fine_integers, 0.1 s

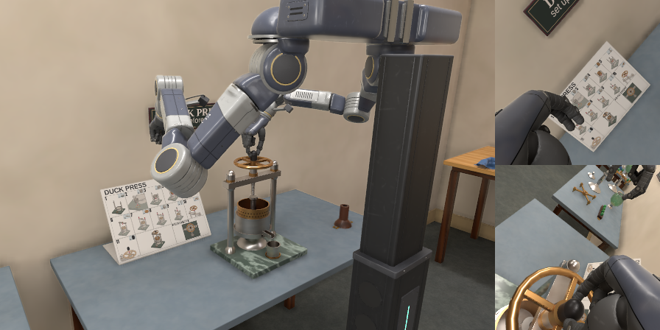R 510 -83 394, 0 0 -100, 1 100 0, 10, tips 14 29 124, 15 65 125, 6 44 67, -10 40 59, -21 39 54. L 498 262 448, 1 0 -100, -96 29 -1, 54, tips 15 -12 124, 24 -82 125, 6 -81 125, -10 -40 66, -21 -39 59. Base. Camera -518 770 740, 75 -60 -28, -62 -78 2
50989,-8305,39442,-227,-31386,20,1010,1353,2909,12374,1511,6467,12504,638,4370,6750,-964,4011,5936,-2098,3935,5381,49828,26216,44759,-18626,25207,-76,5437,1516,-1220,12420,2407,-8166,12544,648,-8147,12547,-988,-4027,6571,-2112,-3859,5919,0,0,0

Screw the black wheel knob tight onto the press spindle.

50898,-8300,39587,-6894,-30681,-64,0,1742,4898,11713,1827,4518,11861,638,4370,6450,-972,4023,5797,-2098,4035,5181,49801,26253,44767,-18625,25204,-85,5407,1471,-1154,12430,2359,-8202,12550,604,-8201,12557,-996,-4047,6500,-2083,-3861,5919,-4,12,-1
